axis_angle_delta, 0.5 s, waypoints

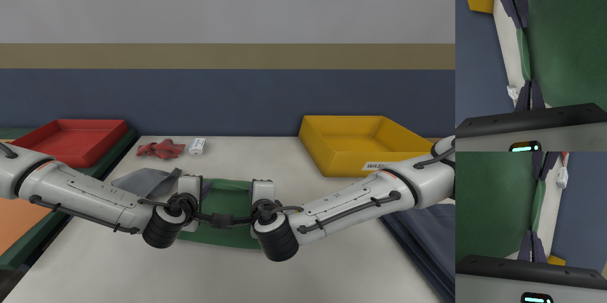R 531 -81 30, 85 0 -53, 53 -5 85, 4. L 547 69 28, 83 -18 -53, -53 5 -85, 5. Base. Head 0 36. Camera 158 0 451, 81 0 -58, 0 -100 0

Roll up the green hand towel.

right position: -0.4 0.0 0.3; rotation: 0.13 0.99 -0.01 3.0; gripper: 1.7
left position: -0.4 0.1 0.4; rotation: 0.11 0.99 -0.01 3.0; gripper: 2.1
base: 0.0 0.0 0.0
head: -0.1 0.0
